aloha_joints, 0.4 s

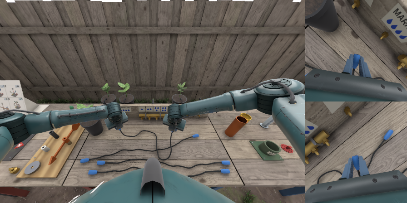R joints 88 25 -119 100 -115 66 -69, 467 -127 82, 25 -14 -96, -44 -90 2, 18. L joints 68 41 -94 100 53 -78 99, 483 210 76, 25 17 -95, 55 -84 -1, 18. Torso joints 474. Base. Head 0 41. Camera 113 0 610, 75 0 -66, 0 -100 0
[1.194, 0.723, -1.639, 1.742, 0.918, -1.357, 1.725, 0.16, 1.541, 0.444, -2.085, 1.746, -2.006, 1.160, -1.206, 0.16, 0.474, 0.000, 0.000, 0.000, 0.000, 0.721]

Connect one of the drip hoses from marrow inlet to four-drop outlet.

[1.228, 0.659, -1.690, 1.575, 0.990, -1.137, 1.223, 0.00, 1.498, 0.302, -2.074, 1.531, -1.961, 1.016, -1.619, 0.00, 0.474, 0.000, 0.000, 0.000, 0.000, 0.721]
